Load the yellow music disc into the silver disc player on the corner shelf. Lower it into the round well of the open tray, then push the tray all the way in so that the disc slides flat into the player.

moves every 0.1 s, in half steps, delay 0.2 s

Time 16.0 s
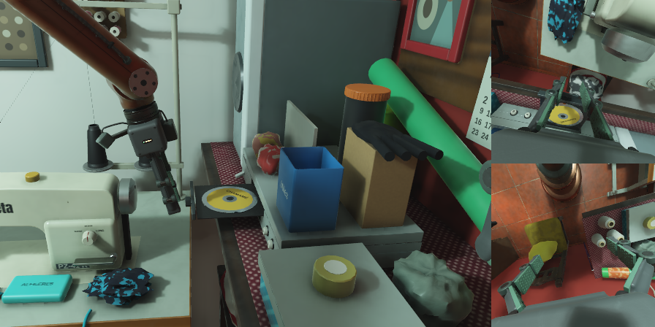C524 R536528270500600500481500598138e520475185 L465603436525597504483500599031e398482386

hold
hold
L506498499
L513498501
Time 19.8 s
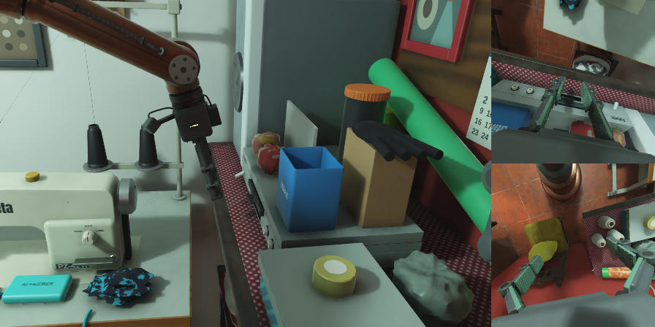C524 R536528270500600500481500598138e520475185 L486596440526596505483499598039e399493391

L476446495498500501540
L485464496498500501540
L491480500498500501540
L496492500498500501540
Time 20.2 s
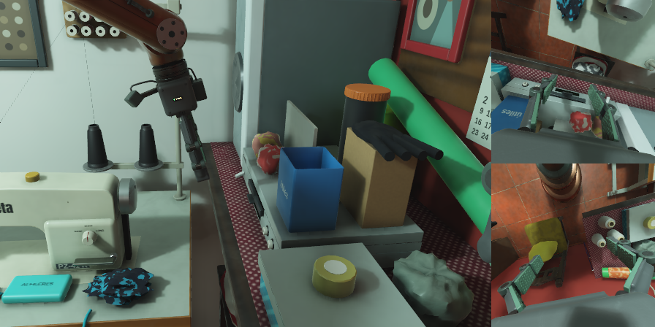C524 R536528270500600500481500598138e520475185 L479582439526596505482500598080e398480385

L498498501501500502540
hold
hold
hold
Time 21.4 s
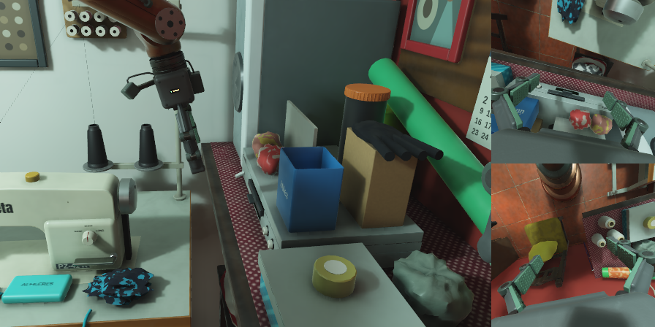C524 R536528270500600500481500598138e520475185 L477579439525597505482500598138e397478384

hold
hold
hold
hold
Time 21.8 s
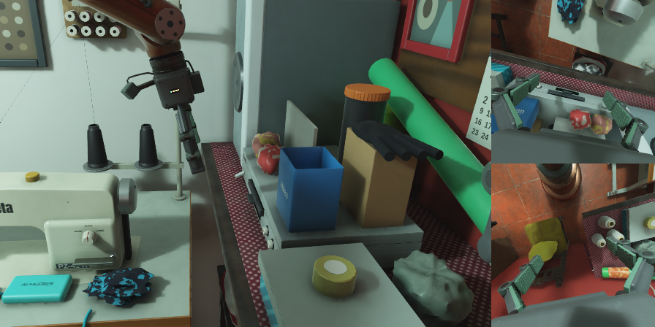C524 R536528270500600500481500598138e520475185 L477579439525597505482500598138e397478384

done
